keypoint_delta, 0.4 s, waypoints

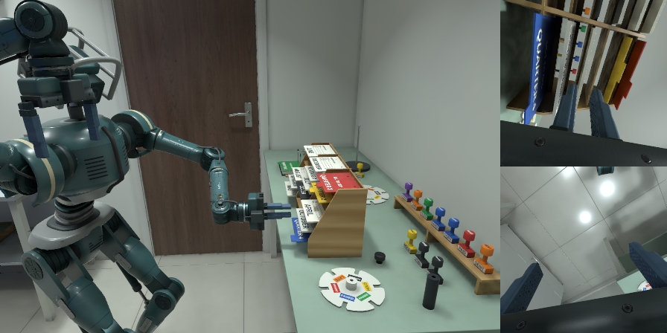R -345 147 590, 0 100 0, 33 0 94, 110. L 98 476 913, 100 -1 -4, -1 -100 0, 17. Base. Camera 594, -1 33 94, 100 4 0

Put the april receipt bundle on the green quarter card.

R500500500 L556499498499500499499500499 B500500500
